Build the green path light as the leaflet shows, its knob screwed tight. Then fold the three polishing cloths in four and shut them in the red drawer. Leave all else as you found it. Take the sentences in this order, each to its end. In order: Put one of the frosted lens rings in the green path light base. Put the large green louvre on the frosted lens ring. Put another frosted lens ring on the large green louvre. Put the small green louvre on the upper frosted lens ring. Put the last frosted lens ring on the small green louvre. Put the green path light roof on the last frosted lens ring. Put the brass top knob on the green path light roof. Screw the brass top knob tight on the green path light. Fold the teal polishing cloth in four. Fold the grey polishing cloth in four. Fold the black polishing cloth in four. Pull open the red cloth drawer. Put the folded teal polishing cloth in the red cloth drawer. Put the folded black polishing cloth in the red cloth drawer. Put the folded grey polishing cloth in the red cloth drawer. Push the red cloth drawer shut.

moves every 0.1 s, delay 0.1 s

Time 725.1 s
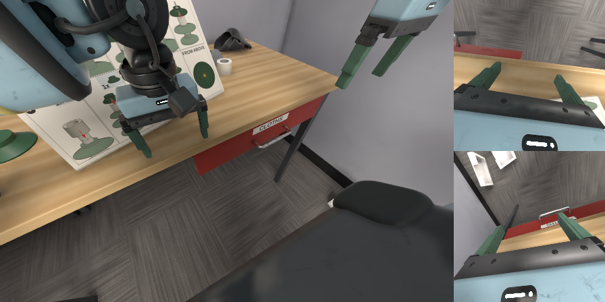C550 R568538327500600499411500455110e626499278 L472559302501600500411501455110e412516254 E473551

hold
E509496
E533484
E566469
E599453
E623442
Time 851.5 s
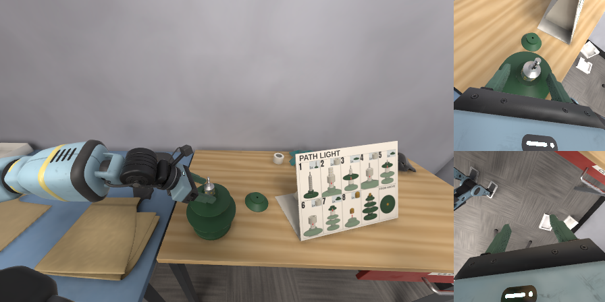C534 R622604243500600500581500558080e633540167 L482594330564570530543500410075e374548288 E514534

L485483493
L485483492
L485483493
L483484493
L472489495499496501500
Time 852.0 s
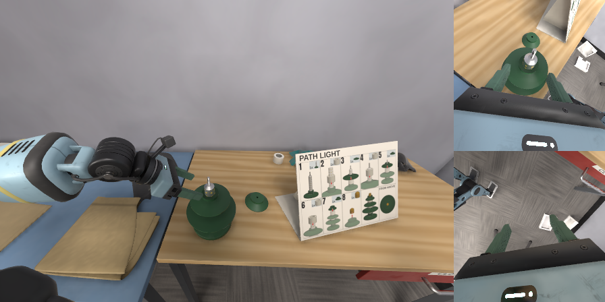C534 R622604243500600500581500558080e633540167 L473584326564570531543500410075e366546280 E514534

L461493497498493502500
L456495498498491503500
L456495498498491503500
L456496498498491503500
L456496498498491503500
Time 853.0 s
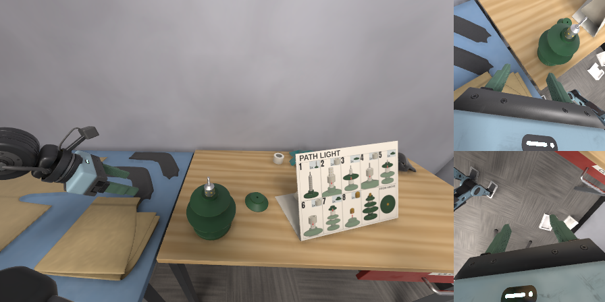C534 R622604243500600500581500558080e633540167 L426578323545578543570500428075e351549243 E514534

L492499500
hold
hold
R500499500 L500499500
R500494500e500488500 L500494500e500487499
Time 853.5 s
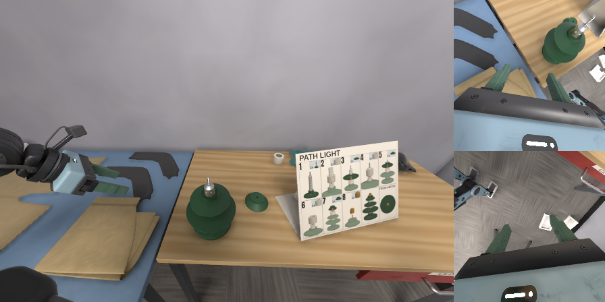C534 R622604243500600500581500558080e633540167 L424578323544578544571500429075e351549241 E514534

R500485501501500500500e499475500 L500485500501500500500e499472497
R501477501e499468499 L500477500e499464496
R500474500501500499500e499470499 L500473499501500500500e499465497
R500475500e500473499 L500474499e499468498
R500477500501500500500e501476499 L500476500e499469498
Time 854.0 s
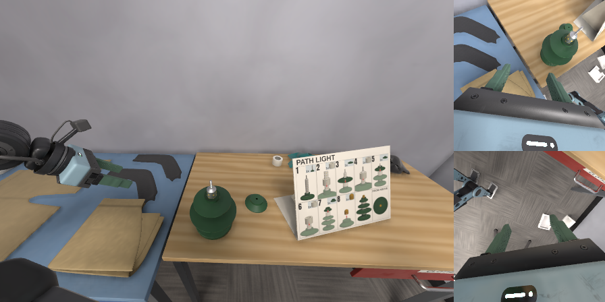C534 R624602249501600502582498558080e634536172 L425576329544577545571501429075e352543245 E514534

R500480500e501480499 L500479500e499472499
R500482500e502484500 L500482500e499477500
R500484500499500500500e502488501 L500485500e499479501
R500488500499500500500e502493502 L500490501499500500500e499481501
R499498499498500501500e502500504 L500501501497500501500e500490504
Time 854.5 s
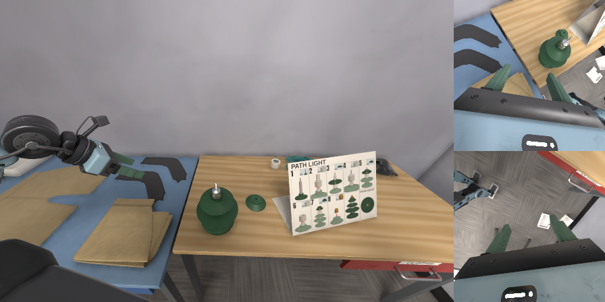C534 R627606261501600502582498558080e638542184 L428580341544578545571501429075e355544257 E514534

R500503499e501501502 L500505501
R500503500499500500500e501501502
Re500499501 Le500500499
hold
hold
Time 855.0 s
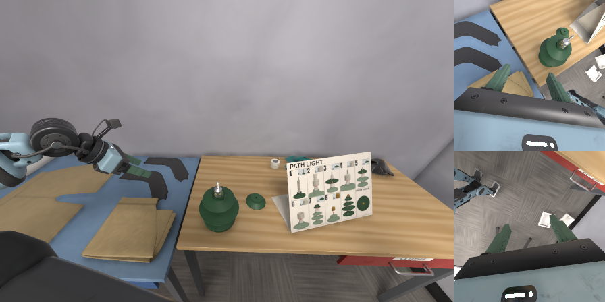C534 R627609262500600499582500558080e639544187 L429583343543579543571499429075e355544260 E514534

B502498497
B507494491
B514488482
B521482474
B528477467
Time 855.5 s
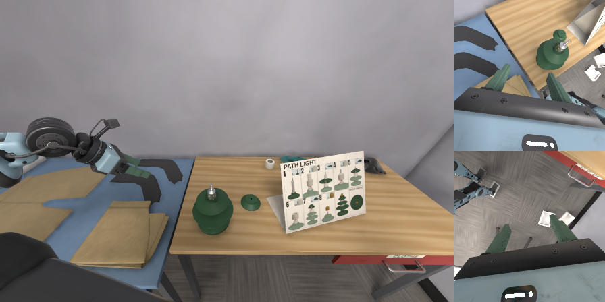C534 R627608262501600500582499558080e639543187 L429582343544579543571500429075e356544260 E514534

B532473460
B536469454
B539466450
B541463447
B542462445
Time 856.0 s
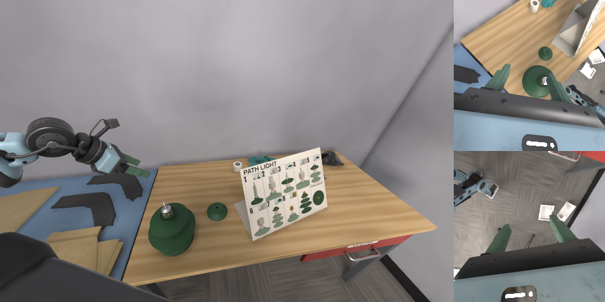C534 R627608262501600500582499558080e639543186 L429582343544579543571500429075e356544260 E514534

B543462445
B542463447
B540464449
B537467452
B534470457
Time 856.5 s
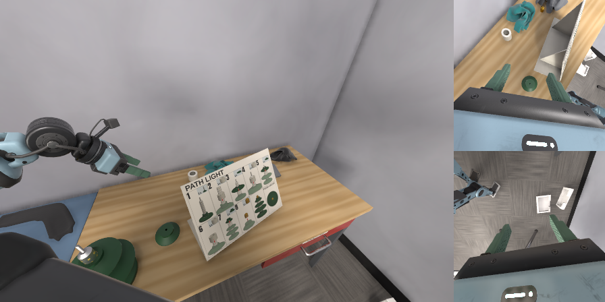C534 R627608262500600500582500558080e638543186 L429582343543579543571500429075e355544260 E514534

B529475463
B524480469
B518485477
B511490486
B505496494
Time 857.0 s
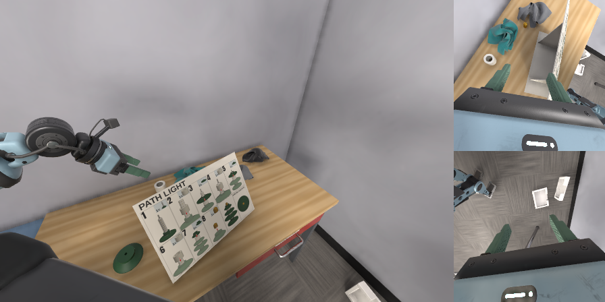C534 R627608262500600500582500558080e638543186 L429582343543579543571500429075e355544259 E514534

hold
hold
hold
hold
hold
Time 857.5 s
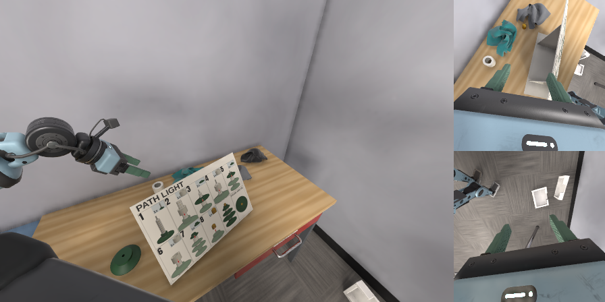C534 R627608262501600500582500558080e639543186 L429582343544579543571500429075e355544260 E514534

hold
hold
L485509507500494500500
L470518515500488500500
L464521517500485500500
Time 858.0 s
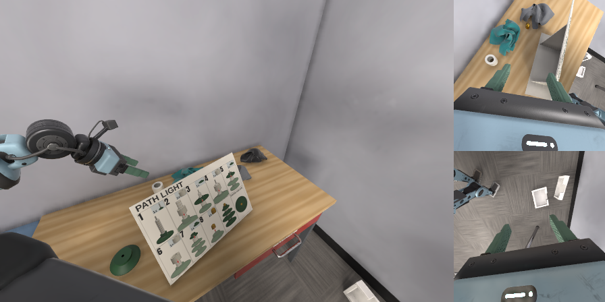C534 R627608262500600500582500558080e638543186 L422586346539579547577500436075e355543258 E514534

L464521517500485500500
L464521516500486500500
L464521516500486500500
L464521517500485500500
L466522517500486500500
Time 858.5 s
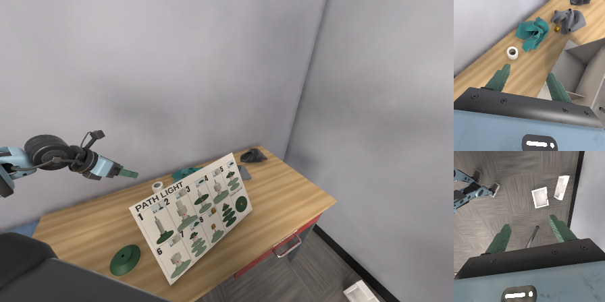C534 R627608262500600500582500558080e638543186 L403598355525579556591499459075e355541256 E514534

L480527518501492500500
L495533520
L502535521
L503535521
L503534521
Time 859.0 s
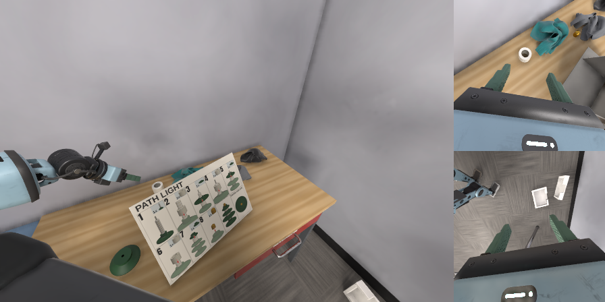C534 R627608262500600500582500558080e638543186 L398615366522579558594499466075e357551266 E514534

L502534521
L502534521
L502535521
L502535521
L502532519
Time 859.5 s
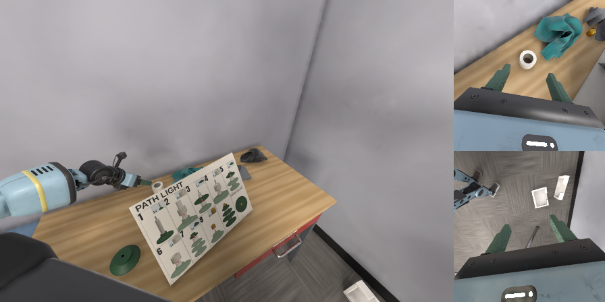C534 R627608262500600500582500558080e638543186 L400634377522579558594500465075e363565277 E514534

L501519512e509511511
L501506504
hold
L500500499
hold
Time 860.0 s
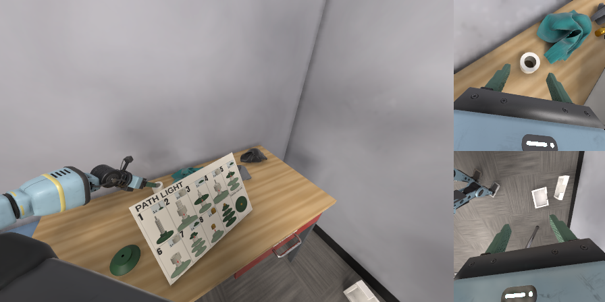C534 R627608262501600500582500558080e638543186 L400639380521579558594500466075e366568280 E514534

hold
L503509506500499500497
L505517511500499500494
L507522513
L506520514
L505516511
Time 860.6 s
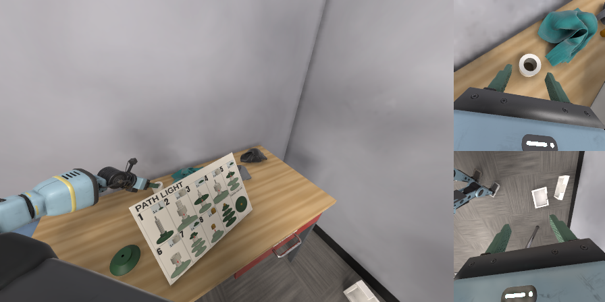C534 R627608262500600500582500558080e638543186 L402647385521579558594500466069e371575285 E514534

L503511508500500501500
L502510506
L502511506
L502511507
L502510507
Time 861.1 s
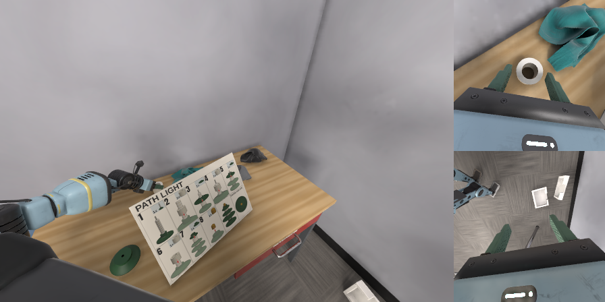C534 R627608262501600500582500558080e638543186 L404654389520579558594500466069e377580289 E514534

L502509507
L502509506
L501506504
hold
hold
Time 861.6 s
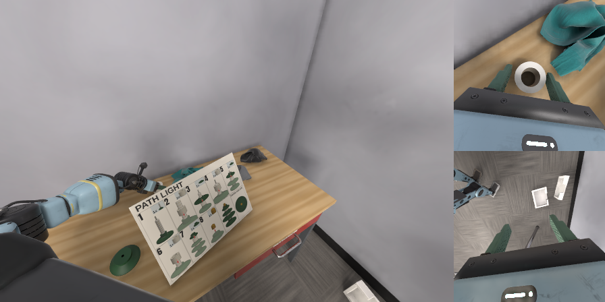C534 R627608262500600500582500558080e638543186 L405658392520579558594500466069e380582291 E514534

hold
L500500500500500500496
hold
L500500500500500500496
L500500500500500500496
hold
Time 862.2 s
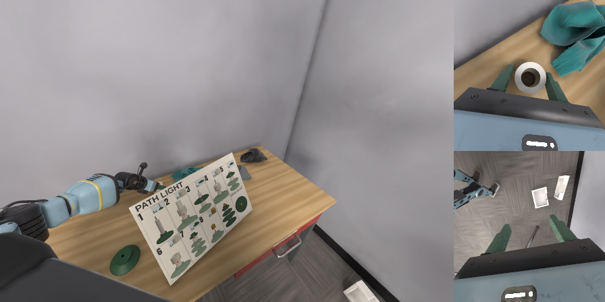C534 R627608262500600500582500558080e638543186 L405658392520579558594500466061e380582291 E514534

L500500500500500500496
hold
L500500500500500500496
hold
L500500500500500500496
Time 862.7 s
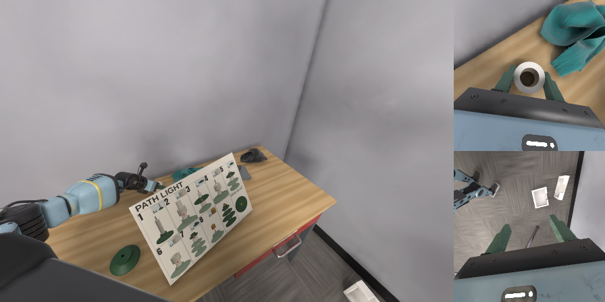C534 R627608262500600500582500558080e638543186 L405658392520579558594500466055e380582291 E514534

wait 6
L500494498
L499487496
L498484496
L499485495500500499500
L499485495
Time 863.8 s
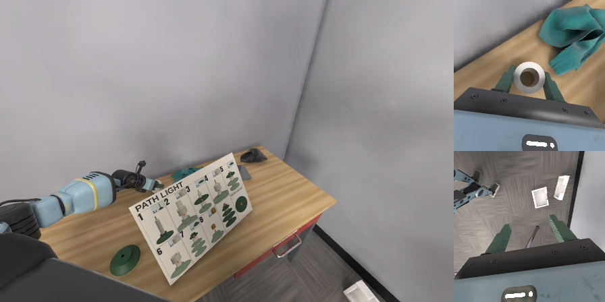C534 R627608262500600500582500558080e638543186 L404653390520579558594500466055e376579289 E514534

L498483495
L495477489
L491472481
L490470477
L490469477
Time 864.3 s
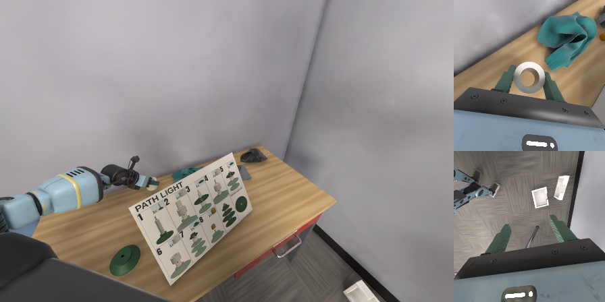C534 R627608262500600500582500558080e638543186 L401640384521579558594500467055e367570281 E514534

L490470478
L490470478
L491470478
L491469478
L494469476
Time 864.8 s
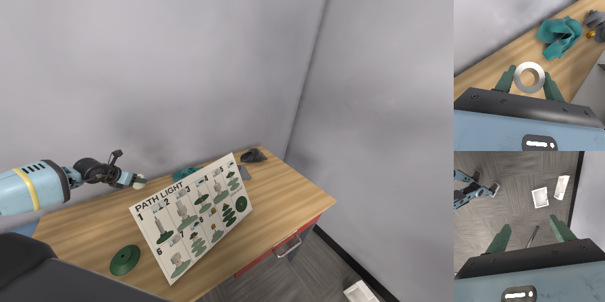C534 R627608262500600500582500558080e638543186 L396624372521579558594500467055e359555269 E514534

L498468474499500500500
L499468473499499500500
L499468473
L500469472500499500500e495478472
L500469472500498500500e497479472
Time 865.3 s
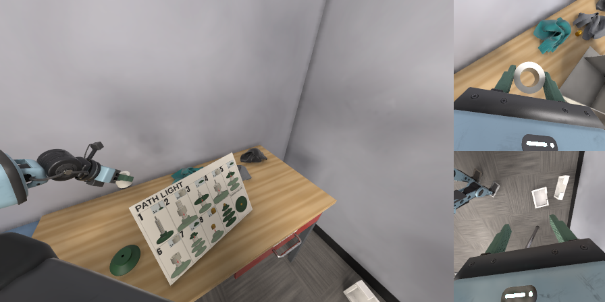C534 R627608262500600500582500558080e638543186 L394606357520579558595500468055e354541255 E514534

L499469473
L499469473
L499468473500499500500
L500471475
L500482485
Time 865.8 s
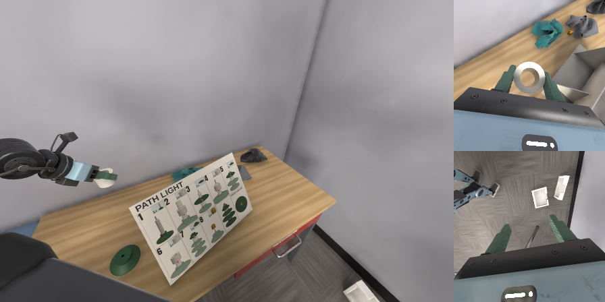C534 R627608262500600500582500558080e638543186 L394589342518579559596500470055e355529239 E514534

L500494495
hold
hold
hold
L500500500500499500500
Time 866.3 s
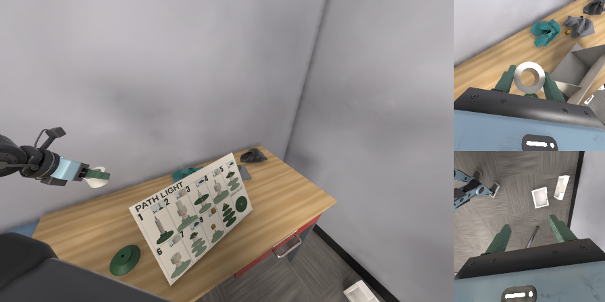C534 R627608262500600500582500558080e639543186 L394586340518579559595500470055e355528237 E514534

B499499503
B498497511
B496494523
B494490535
B492487546
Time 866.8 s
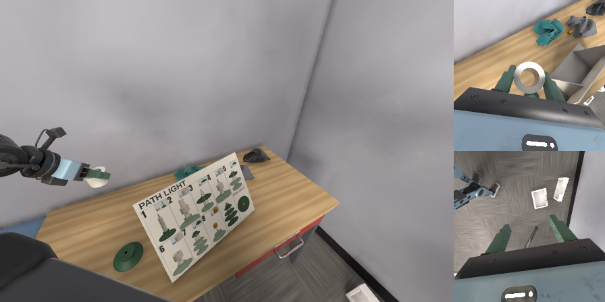C534 R627608262501600500582500558080e640543188 L394586340518579559596500471055e355528234 E514534

B491484556
B490482564
B489480570
B489479574
B488478576
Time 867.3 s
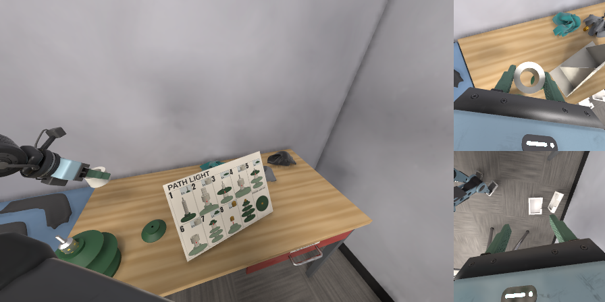C534 R627608262501600500582500558080e641543190 L394586340518579559596500471055e356528232 E514534

B488478576
B488479574
B489480570
B490481564
B491484557
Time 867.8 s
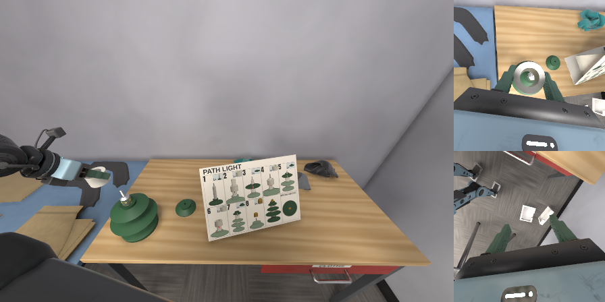C534 R627608262500600500582500558080e640543189 L394586340518579559596500471055e355528233 E514534

B493487548
B494490537
B496493525
B498496513
hold
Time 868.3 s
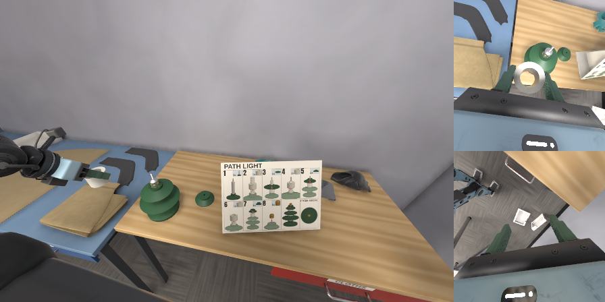C534 R627608262500600500582500558080e639543187 L394586340518579559596500471055e355528237 E514534

hold
hold
hold
hold
E502501
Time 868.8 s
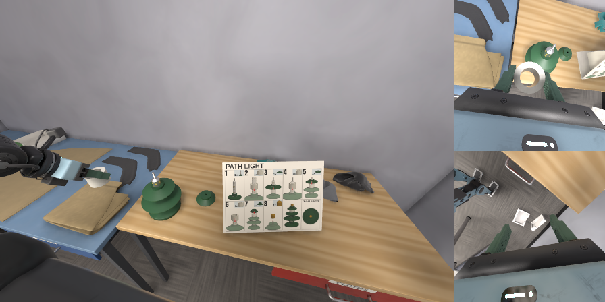C534 R627608262500600500582500558080e639543186 L394586340518579559596500471055e355528237 E514534

E518506
E545515
E569524
E575526
E558520
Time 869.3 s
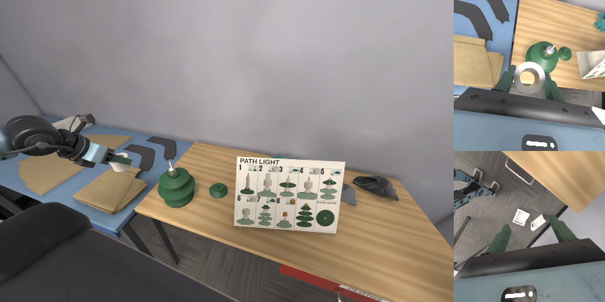C538 R632606237500600500591500541080e628541161 L418584358529579554588500453055e360527265 E525538

hold
hold
hold
hold
hold
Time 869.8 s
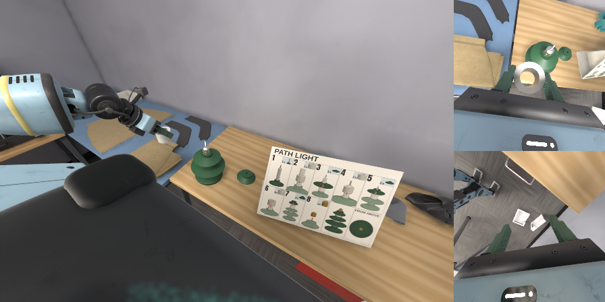C541 R632605217500600500596500526080e617540141 L440583370537579549580500440055e368525287 E534541

hold
L512503505500503500500
L523507510500505500500
L528509512500506500500
L528508512500507500500
L527508512500507500500
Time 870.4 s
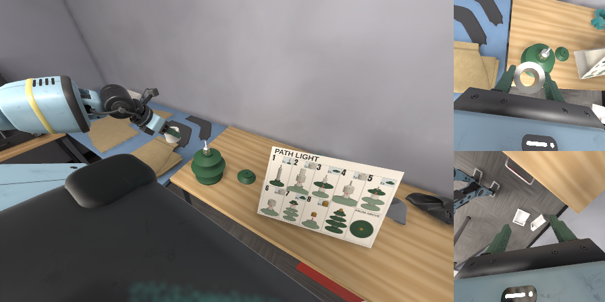C541 R632605217500600500596500526080e617540141 L449586373540579546575500434055e371532298 E534541

L527508511501506500500
L527508511501506500500
L527508511500506500500
L527508512500506500500
L527508512500506500500
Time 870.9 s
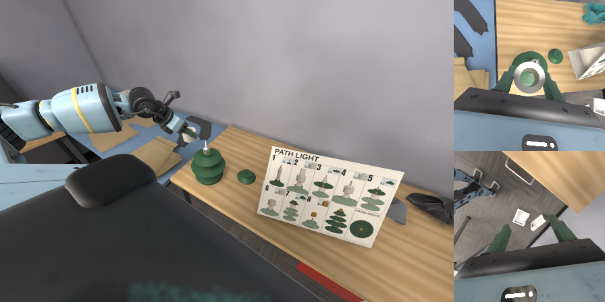C541 R632605217501600500596500526080e617540141 L464590380546579541567500426055e379545312 E534541

L528507511501507500500
L526507510501506500500
L515511506500503500500
L505514502500501499500
L500515500
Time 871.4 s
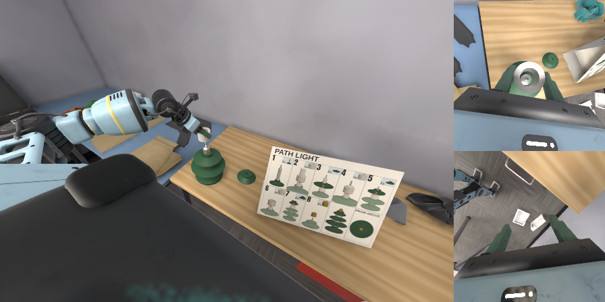C541 R632605217500600500596500526080e617540141 L476596384549579537560500420055e386554319 E534541

L499514500
L499515500
L500514500
L500509500
hold
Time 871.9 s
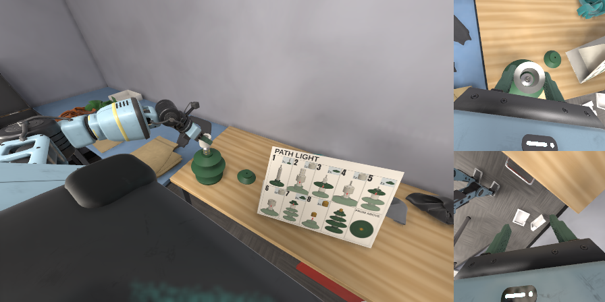C541 R632605217500600500596500526080e617540141 L476604385550579537559500420055e386556319 E534541

hold
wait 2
L500500499
L501501498
L501503498
L500505499
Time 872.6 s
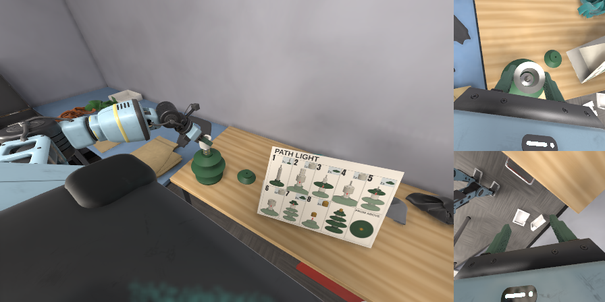C541 R632605217500600500596500526080e617540141 L476604384550579537559500420055e386556319 E534541

L500505500
L500505501
L500505500
L500505500
L500505500
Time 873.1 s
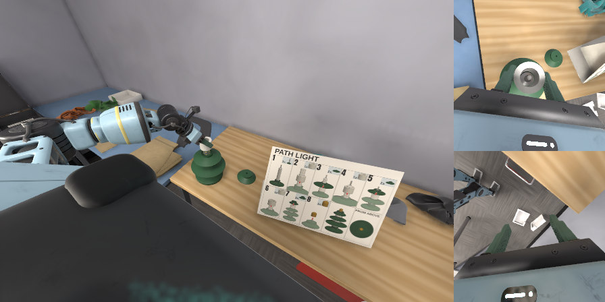C541 R632605217500600500596500526080e617540141 L476607384550579537559500420055e386556319 E534541

L500505500
L500504500
L500504500
L500505500
L500505500
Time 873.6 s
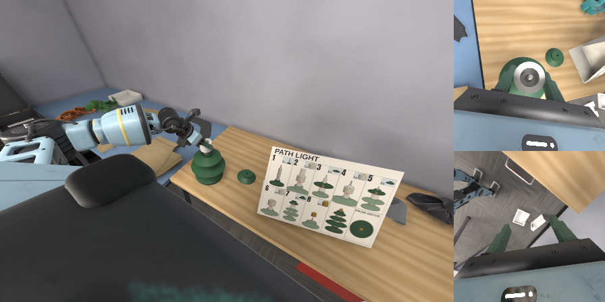C541 R632605217500600500596500526080e617540141 L476610384550579537559500420055e387557319 E534541

L500505500
L500505500
L500505500
L500503500
L500502500
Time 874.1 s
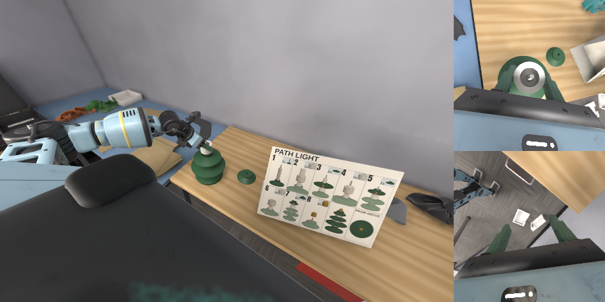C541 R632605217500600500596500526080e617540141 L476613384550579537559500420055e387558319 E534541

L500502500
L500502500
L500502500
L500502500
L500502500
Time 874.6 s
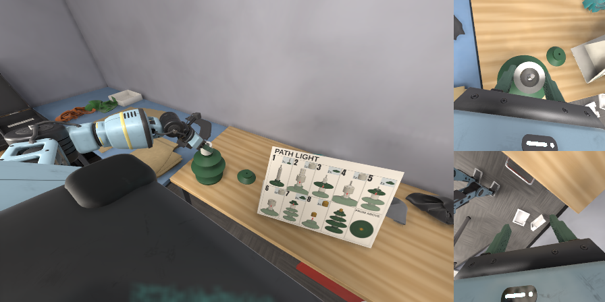C541 R632605217500600500596500526080e617540141 L476614384550579537559500420055e387558319 E534541

L500502500
hold
L500502500
L500502500
L500502500
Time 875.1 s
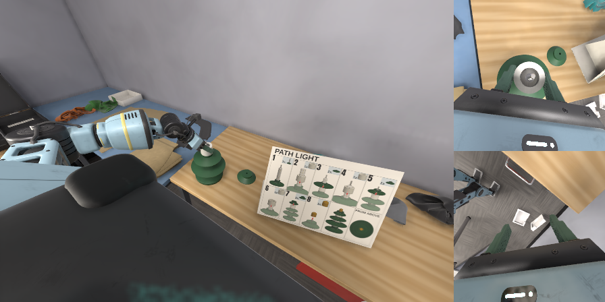C541 R632605217500600500596500526080e617540141 L476615384550579537559500420055e387559320 E534541

L500502500
L500503500
L500500500
hold
hold
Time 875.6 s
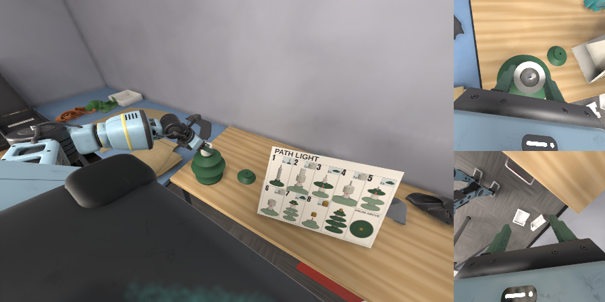C541 R632605217500600500596500526080e617540141 L476615384550579537559500420055e387559320 E534541

hold
hold
hold
L500500500500500500520
hold
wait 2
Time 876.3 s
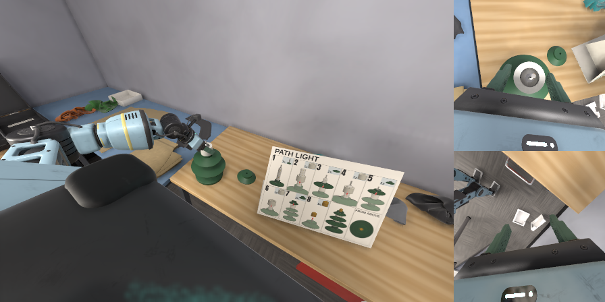C541 R632605217501600500596500526080e617540141 L476615384550579537559500420075e387559320 E534541

hold
hold
L495490496
L491481493
L488477492
L489478491
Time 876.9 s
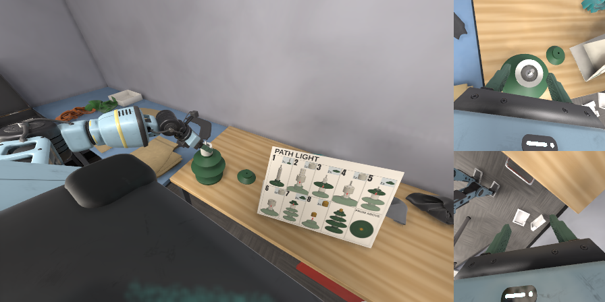C541 R632605217501600500596500526080e617540141 L473609382550579537560500420075e384554317 E534541

L489478491
L492480492
L507488493
L524497494
L532502495
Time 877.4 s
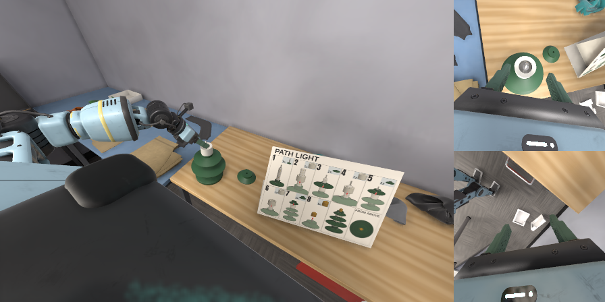C541 R632605217501600500596500526080e617540142 L475601378550579537559500420075e383551316 E535541

L534502495
L533502494500500501500
L533503494
L533502495
L532502495
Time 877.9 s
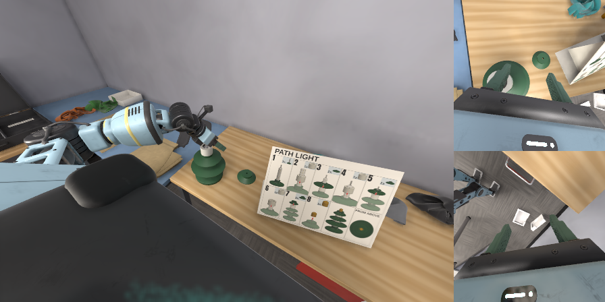C541 R632605217501600500596500526080e617540141 L493602375549579537560500420075e395564325 E534541

L532502494
L531504495
L525514499e521512509
L519524503
L515529503
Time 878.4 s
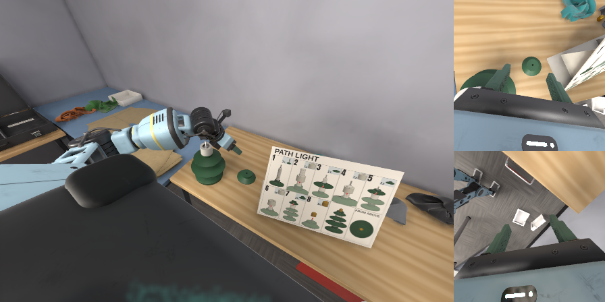C541 R632605217500600500596500526080e617540141 L508608373549579537560500420075e407572330 E534541

L515529503
L515529504
L516529504500500499497
L515530504
L515529504
